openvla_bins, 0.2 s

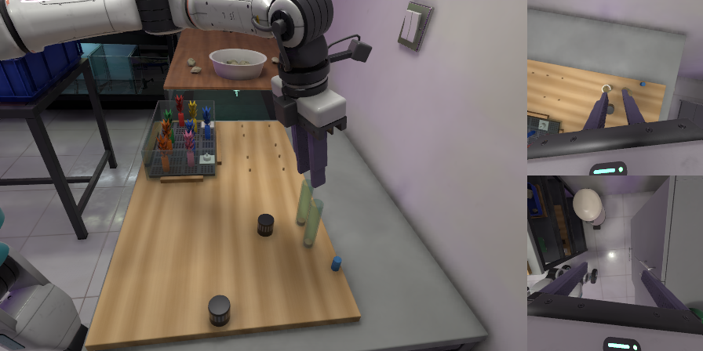R -113 321 -20, -6 80 59, -8 59 -81, 128. L 84 -6 543, 15 72 67, 45 55 -70, 33. Base. Camera 486, 6 -80 -59

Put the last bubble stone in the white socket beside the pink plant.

128 128 128 128 128 128 255 147 152 106 128 134 132 67 128 128 128
